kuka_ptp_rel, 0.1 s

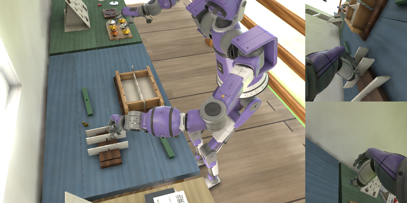R joints 82 118 -74 132 12 -45 83, 395 -529 224, 39 -41 -82, 81 -28 52, 40, tips 15 19 124, 24 74 126, 6 74 126, -10 40 66. L joints 93 36 -82 68 109 -40 -93, 646 107 34, 54 -6 -84, 11 99 0, 0, tips 15 -37 124, 24 -51 126, 7 -52 124, -10 -41 59. Torso joints 455. Base. Camera 751 873 946, -26 -68 -69, -93 37 0

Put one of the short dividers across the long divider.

R: GRIP(40.0)
L: PTP_REL {A1 0.71, A2 0.30, A3 0.04, A4 0.73, A5 -0.39, A6 -0.46, A7 1.06}
L: SET_ring({ring_x 0.0, ring_y -0.8, ring_z -1.5})
